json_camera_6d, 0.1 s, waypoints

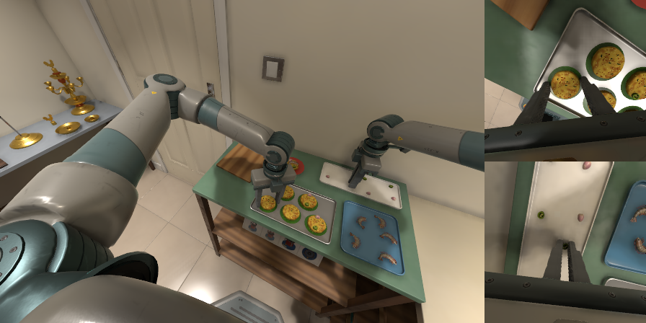R 443 87 696, 6 72 70, -35 67 -66, 12. L 94 147 637, 0 70 71, 98 -14 14, 63. Base. Camera 577, 0 -70 -71
{"right": {"position": [0.443, 0.087, 0.696], "rotation": [0.934, 0.202, -0.295, -0.352, 0.668, -0.656], "gripper": 0.012}, "left": {"position": [0.094, 0.147, 0.637], "rotation": [-0.193, -0.702, 0.686, 0.981, -0.136, 0.137], "gripper": 0.063}, "base": [0.000, 0.000, 0.000]}

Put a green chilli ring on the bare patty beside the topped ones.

{"right": {"position": [0.443, 0.087, 0.697], "rotation": [0.934, 0.202, -0.296, -0.352, 0.669, -0.655], "gripper": 0.011}, "left": {"position": [0.094, 0.147, 0.637], "rotation": [-0.192, -0.702, 0.686, 0.981, -0.136, 0.135], "gripper": 0.063}, "base": [0.000, 0.001, 0.000]}
